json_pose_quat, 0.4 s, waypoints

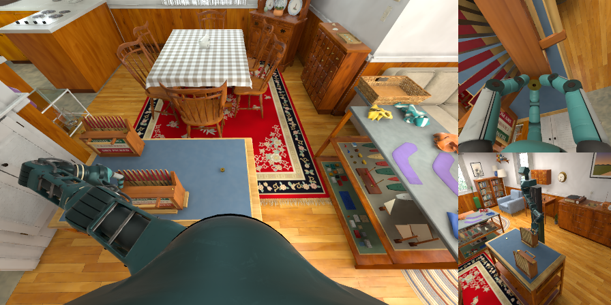R 371 480 1066, 7 0 -100, -58 82 -4, 19, tips 0 -19 153, 16 9 152, -14 8 153. Base. Camera 105 3 1691, 59 1 -81, 1 -100 0
{"arm": {"position": [0.371, 0.480, 1.066], "rotation": [0.032, -0.302, 0.953, -0.010], "gripper": 0.019, "thumb": [0.000, -0.019, 0.153], "index": [0.016, 0.009, 0.152], "middle": [-0.014, 0.008, 0.153]}, "base": [0.000, 0.000, 0.000]}

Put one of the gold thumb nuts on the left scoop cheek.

{"arm": {"position": [0.368, 0.478, 1.066], "rotation": [0.028, -0.421, 0.907, -0.010], "gripper": 0.021, "thumb": [0.000, -0.020, 0.153], "index": [0.017, 0.010, 0.152], "middle": [-0.016, 0.009, 0.153]}}
